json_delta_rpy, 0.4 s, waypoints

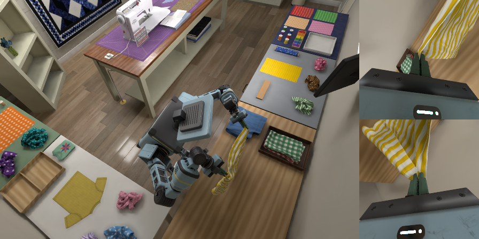R 529 -214 505, 69 14 -71, 36 78 51, 3. L 537 217 348, 79 -33 -52, -61 -33 -72, 2. Base. Camera 567 -615 1576, -33 47 -82, 88 48 -8

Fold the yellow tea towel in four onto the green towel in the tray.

{"right": {"position": {"x": -6.4, "y": -9.2, "z": -25.0}, "rotation": {"roll": -11.2, "pitch": 3.1, "yaw": 11.6}, "grip": 0.00}, "left": {"position": {"x": -11.6, "y": 10.8, "z": 25.0}, "rotation": {"roll": 6.5, "pitch": 2.2, "yaw": -0.9}, "grip": 0.00}, "base": {"forward": 0.2, "left": 0.1, "turn_left": 0.0}}
